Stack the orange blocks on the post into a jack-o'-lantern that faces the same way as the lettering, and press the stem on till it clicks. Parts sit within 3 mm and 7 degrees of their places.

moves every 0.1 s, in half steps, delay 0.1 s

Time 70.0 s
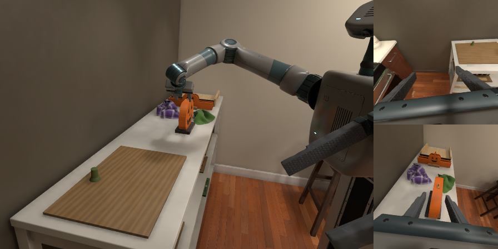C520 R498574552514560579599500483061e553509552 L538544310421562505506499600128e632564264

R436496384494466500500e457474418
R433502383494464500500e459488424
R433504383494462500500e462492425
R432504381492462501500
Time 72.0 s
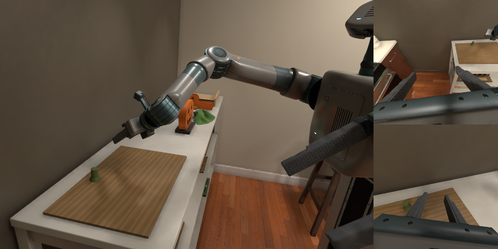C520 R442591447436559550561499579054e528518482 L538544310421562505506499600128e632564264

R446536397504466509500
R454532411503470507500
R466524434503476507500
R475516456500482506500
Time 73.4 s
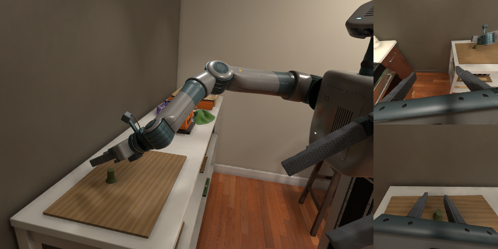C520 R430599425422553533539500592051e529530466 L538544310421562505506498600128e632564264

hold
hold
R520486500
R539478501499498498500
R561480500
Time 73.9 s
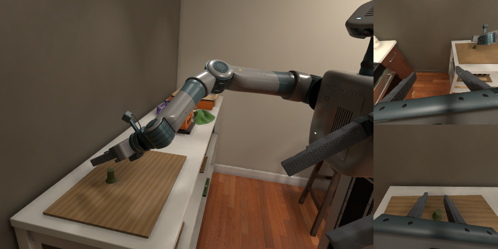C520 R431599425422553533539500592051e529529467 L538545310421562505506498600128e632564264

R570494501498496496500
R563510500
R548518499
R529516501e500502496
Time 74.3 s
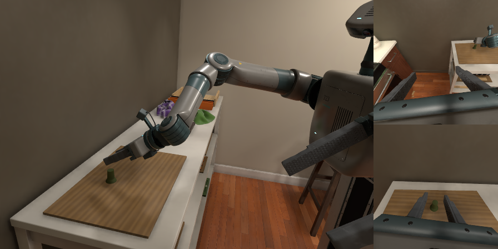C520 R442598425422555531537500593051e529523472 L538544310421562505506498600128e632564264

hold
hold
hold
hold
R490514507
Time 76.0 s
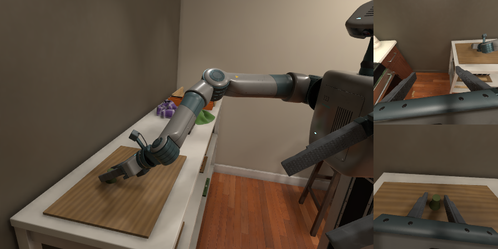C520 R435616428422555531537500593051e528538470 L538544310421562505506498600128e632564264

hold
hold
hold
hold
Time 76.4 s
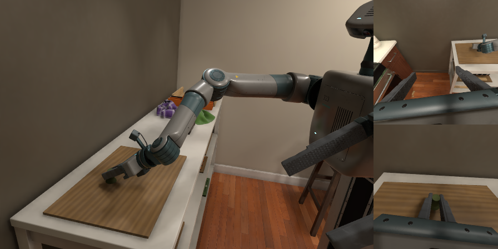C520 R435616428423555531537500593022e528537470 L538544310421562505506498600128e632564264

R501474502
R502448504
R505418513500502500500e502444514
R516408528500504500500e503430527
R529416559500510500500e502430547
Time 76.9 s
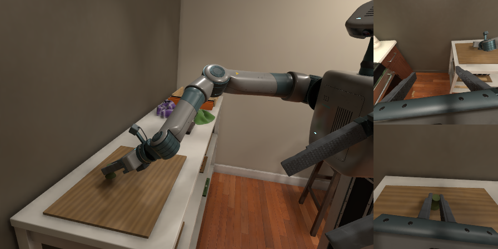C520 R435609428423555531537500593022e528533472 L538544310421562505506498600128e632564264

R543432591500516500500e504434566
R552446613500520500500e506440576
R555454620500522500500
R558456623500524500500
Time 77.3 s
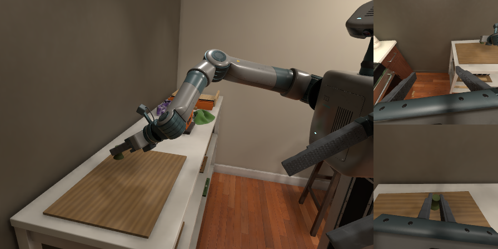C520 R441596441425555537544500590022e528520483 L538544310421562506506498600128e632564264

R558458623499524498500
R558456623499524498500e518456579
R558458623500524500500e522456578
R560458622502524499500
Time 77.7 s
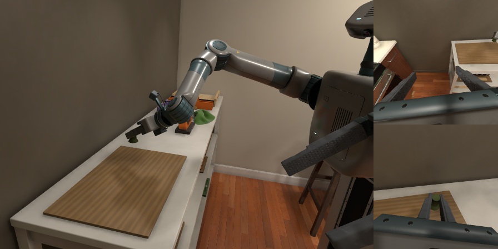C520 R449590459429555544553500585022e531511498 L538544310421562506506498600128e632564264

R560458622502522499500
R558458623500522500500
R558458623499522498500e537466582
R558458623500524500500e540466579
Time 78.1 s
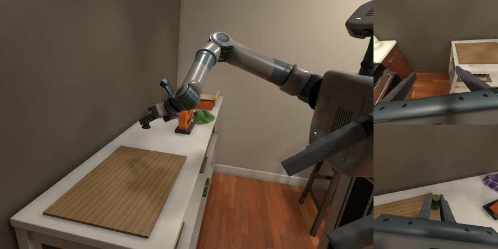C520 R460582482436555554565500576022e535504513 L538544310421562506506498600128e632564264

R560456622502524499500e543468577
R560458622502524499500e544474579
R560456622500524500500e549476581
R560458622500522500500e553478580
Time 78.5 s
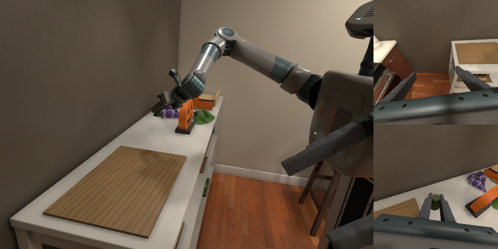C520 R469575503444555562574500567022e543498528 L538544310421562506506498600128e632564264

R560458622500522500500e557482578
R560458620499522498500e559486577
R560458620500524500500e560490575
R561464620500522500500e562494574
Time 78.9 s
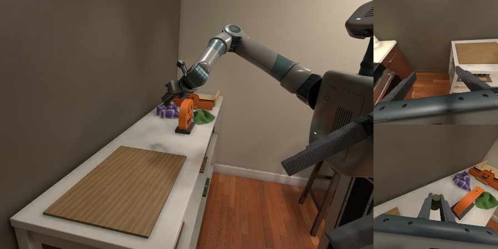C520 R479567524452555568582500557022e553494543 L538544310421562506506498600128e632564264

R562472621502522499500e563500573
R563478623502522499500e565506572
R563486623502522499500e567512572
R563492623500522500500e567532576
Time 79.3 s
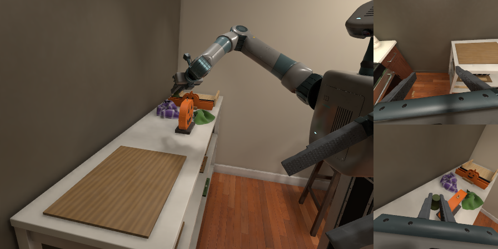C520 R489562545462555574589500546022e565494557 L538544310421562506506498600128e632564264

R561498620500522500500e563550578
R556502607500520500500
R547508591502516499500
R534516566502510499500
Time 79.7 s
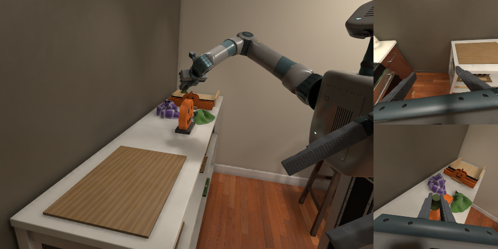C520 R499562565471556578594500534022e577500570 L538544310421562506506498600128e632564264

R523520544e522532526
R514516522e511526517
hold
hold
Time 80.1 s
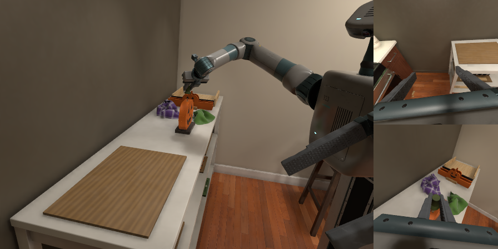C520 R503565575475555580595499530022e582506576 L538544310421562505506498600128e632564264

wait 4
R502500499
hold
hold
R502510499
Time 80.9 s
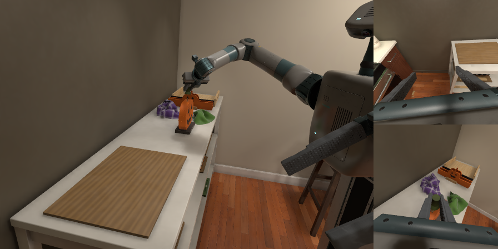C520 R503565575475555580595499530022e582507576 L538544310421562505506499600128e632564264

R502520499
R502528499
R500528500
R500524500
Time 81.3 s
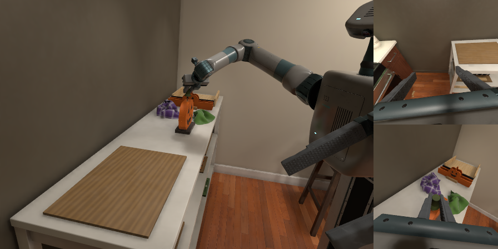C520 R503569575475555580595499530022e581508576 L538544310421562505506498600128e632564264

R503518501e492518501
R503514501e495522504
R503512501e496524506
R503510501
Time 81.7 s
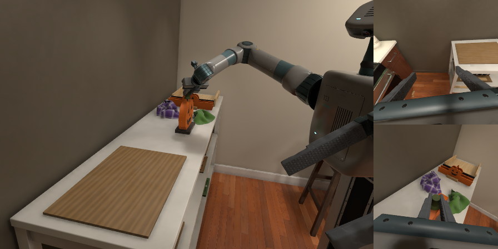C520 R503572575475555580595500530022e580510577 L538544310421562505506498600128e632564264

R503510501498500501500
hold
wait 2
R501498502497500497500
R501490502496500495500
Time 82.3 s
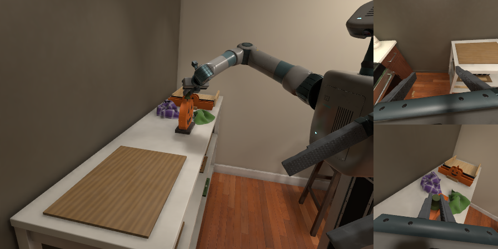C520 R503572575475554580595500530022e580512577 L538544310421562505506498600128e632564264

R502488504
R502488506
R504496505
R503504501
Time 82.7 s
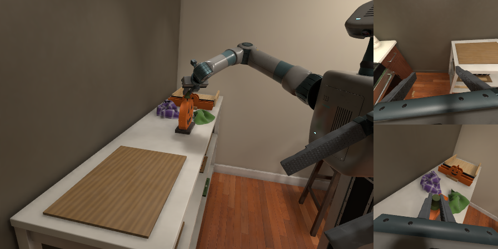C520 R503571575476556579595499530022e580512577 L538544310421562505506499600128e632564264

R501510502
R500510500
R501506502
hold
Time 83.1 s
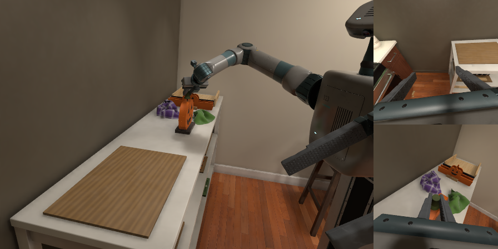C520 R503572575476556579595499530022e580512577 L538544310421562505506499600128e632564264

hold
R502500499
hold
R502500499
R503504501
R503508501
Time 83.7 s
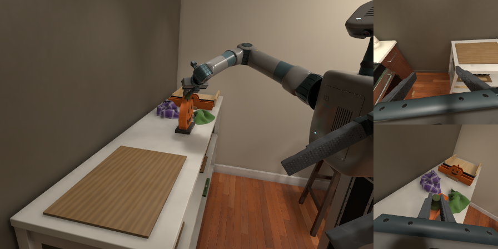C520 R503572575476556579595499530022e580513577 L538544310421562505506498600128e632564264

R503512501
R503512501
R502512499
R502512499
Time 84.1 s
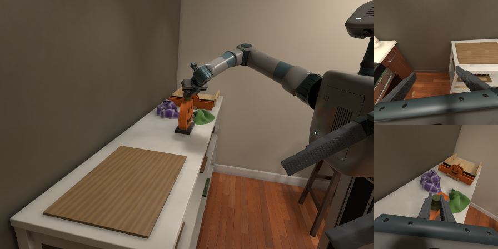C520 R503575575476556579595499530022e580513578 L538544310421562505506499600128e632564264

R502512499
R502516499
R501520502
R501524502
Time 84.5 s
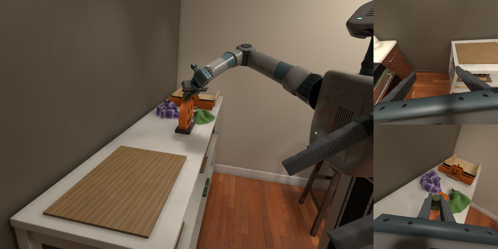C520 R503575575475555580595500530022e579514577 L539544310421562505506498600128e632564264

R501528502
R501532502
R501502502497500499500
hold
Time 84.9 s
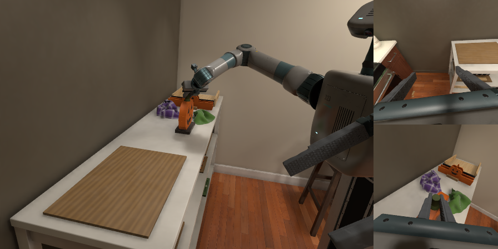C520 R503575575475554581596500530022e578514577 L539544310421561506506498600128e631564264

hold
hold
R502502499
hold
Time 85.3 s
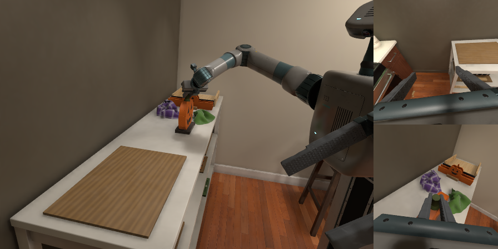C520 R503575575476554580596499530022e579514577 L538544310421562505506499600128e632564264

R502500499
R502498499495498498500
R502496499
hold
hold
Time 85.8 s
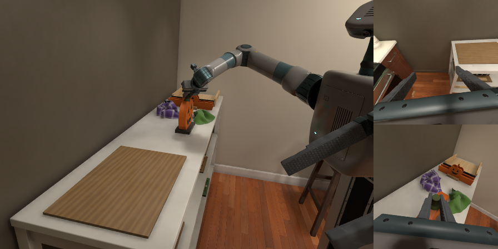C520 R503575575475555579595499530022e579514578 L538544310421562505506499600128e632564264

hold
R502496499498502501528
hold
hold
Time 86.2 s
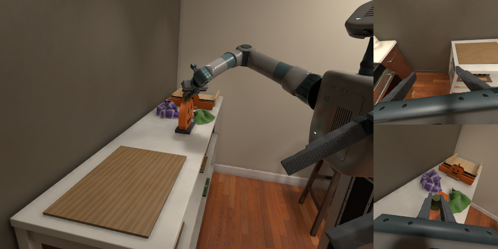C520 R503575575475556579595499530036e580514578 L538544310421562505506499600128e632564264

hold
R505496491500500500507
R511488474
R518478449500498500513
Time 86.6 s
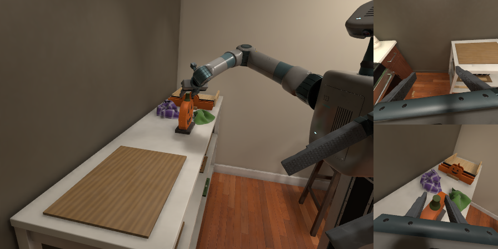C520 R503575575476556579596499530057e579514578 L538544310421562505506499600128e632564264

R524468429e470472471
R529462414500500500515e463464464
R531458404e455460456
R531458404500502500510e454462452
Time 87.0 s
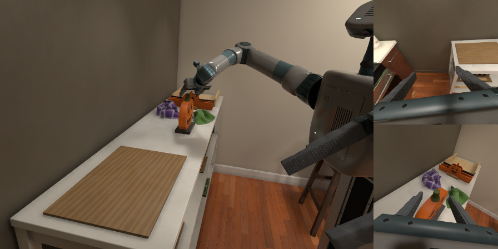C520 R506570564475556579595500531085e576510574 L538544310421562505506499600128e632564264

R528464412e457456451
R524470429499500498505e466454451
R519476447e477456460
R514484466e483470470
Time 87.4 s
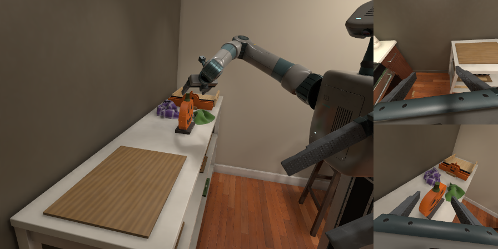C520 R511564549475556579595500530100e569503566 L538544310421562505506499600128e632564264

R508492483500502500500
hold
hold
hold
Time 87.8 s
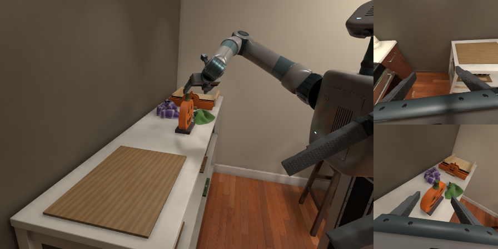C520 R513562544475556579595499530100e567499562 L538544310421562505506498600128e632564264

hold
R503498501
hold
R503498503
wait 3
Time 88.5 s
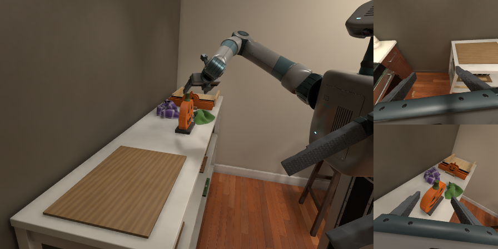C520 R513562544476556579595499530100e567499563 L538544310421562505506498600128e632564264

hold
hold
hold
hold
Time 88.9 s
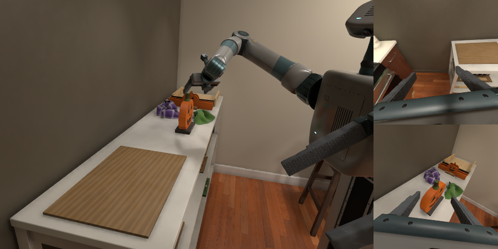C520 R513562544476556579595499530100e567499563 L538544310421562505506498600128e632564264

hold
hold
hold
hold
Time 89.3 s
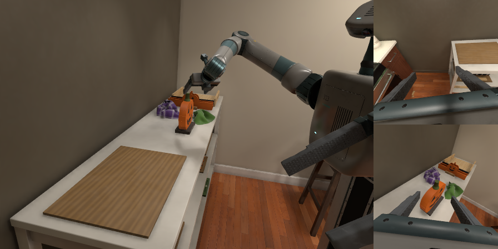C520 R513562544476556579595499530100e567499563 L538544310421562505506498600128e632564264

done
